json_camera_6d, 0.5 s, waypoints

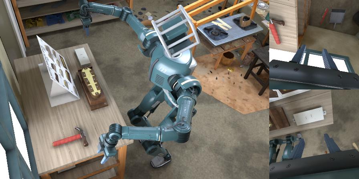R -344 -418 1935, -6 63 77, -40 -73 56, 60. L -166 336 1368, -38 68 62, 38 73 -57, 51. Base. Camera 1476, 7 -64 -77
{"right": {"position": [-0.344, -0.418, 1.935], "rotation": [-0.915, 0.271, -0.298, -0.398, -0.726, 0.561], "gripper": 0.060}, "left": {"position": [-0.166, 0.336, 1.368], "rotation": [0.843, -0.021, 0.537, 0.380, 0.729, -0.569], "gripper": 0.051}, "base": [0.000, 0.000, 0.000]}

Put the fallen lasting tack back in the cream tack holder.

{"done": true}
